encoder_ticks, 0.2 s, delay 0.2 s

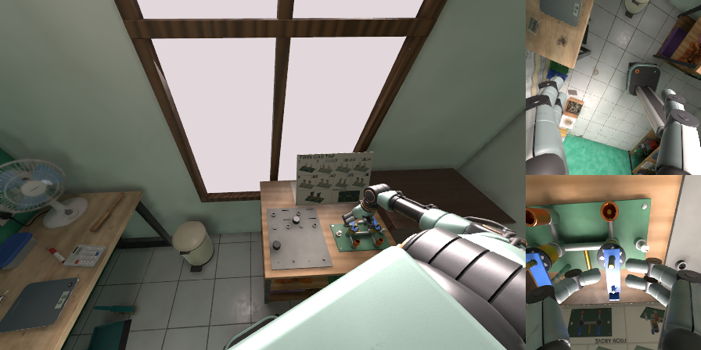R joints -22 61 78 66 -62 -79, 306 -603 103, 1 -1 -100, 39 92 0, 29, tips 0 -24 129, 12 22 131, -12 22 131. L joints 25 82 114 -87 115 -63, 389 452 521, 1 -1 -100, 0 -100 1, 126, tips 0 75 145, 12 -74 147, -12 -74 147. Torso joints 899. Base. Head -26 46. Camera 125 -35 862, 63 -30 -72, -43 -90 0
1797,2744,2935,2798,1343,1149,29,0,-24,129,12,22,131,-12,22,131,2327,2976,3347,1059,3354,1328,126,0,75,145,12,-74,147,-12,-74,147,899,0,0,2048,1755,2570

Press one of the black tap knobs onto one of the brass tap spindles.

1776,2770,3060,2778,1304,1270,47,0,-33,130,12,31,131,-12,31,131,2328,2975,3346,1058,3355,1327,126,0,75,145,12,-74,147,-12,-74,147,899,0,0,2048,1756,2570
